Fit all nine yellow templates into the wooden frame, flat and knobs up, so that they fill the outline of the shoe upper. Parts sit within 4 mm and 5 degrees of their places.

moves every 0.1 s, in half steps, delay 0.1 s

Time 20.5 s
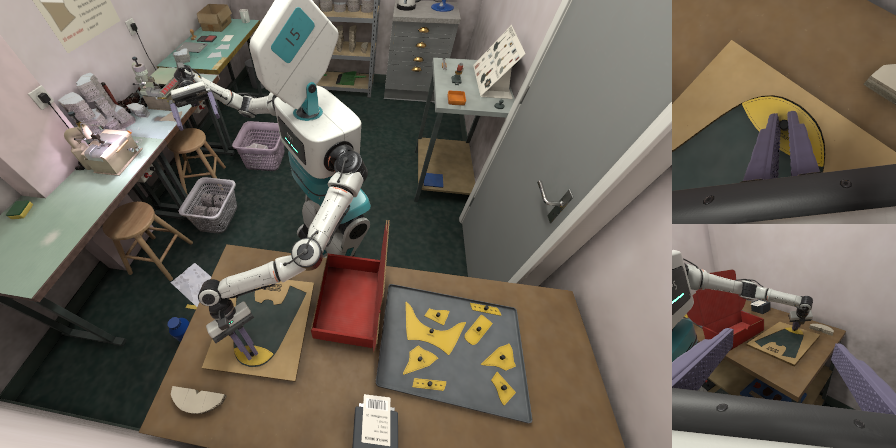C552 R371664500539523411408510462128e393700586 L429763320533584458421500438012e477695373

L500506500
L500506500
L500504496
L499502493
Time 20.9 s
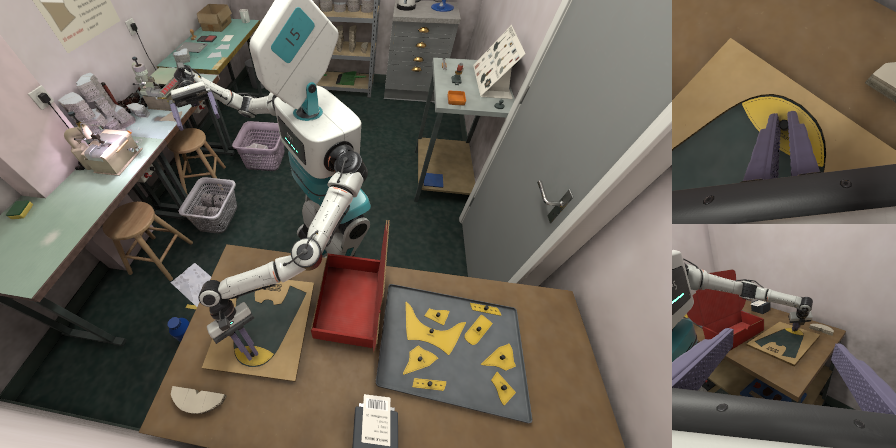C552 R371664500539523411408510462128e393700586 L429764320533584458421500438012e476695373

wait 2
L500500500
hold
L501500498500500500512
hold
L500500500
hold
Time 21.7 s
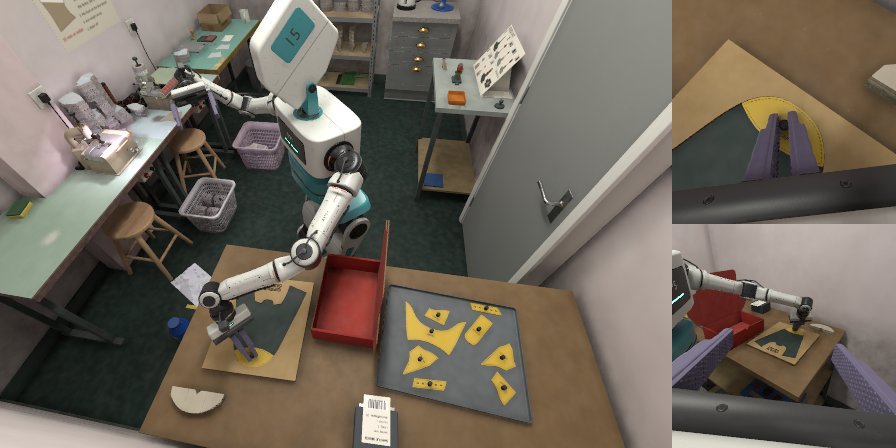C552 R371664500539523411408510462128e393700586 L429765319533584458421500438012e476695374

hold
hold
hold
hold
L500482500
